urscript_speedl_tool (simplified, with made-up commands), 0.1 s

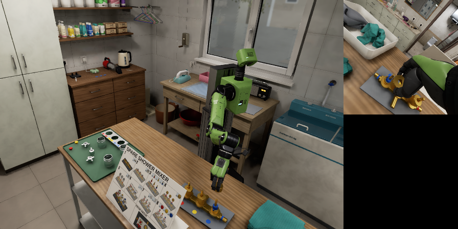R 251 788 779, 0 100 0, -56 0 -83, 35, tips 16 21 124, 24 71 126, 6 71 125, -10 43 55. Base. Camera 1775, 2 47 88, 100 -3 0

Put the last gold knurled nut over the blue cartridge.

speedl(in_tool([0.000, 0.000, 0.000, 0.00, 0.00, 0.00]), a=5)
rq_move(201)
set_thumb([0.000, 0.000, 0.000])
set_index([0.000, 0.000, 0.000])
set_middle([0.000, 0.000, 0.000])
set_ring([0.000, 0.000, 0.000])
set_base([0.022, 0.000, -0.02])
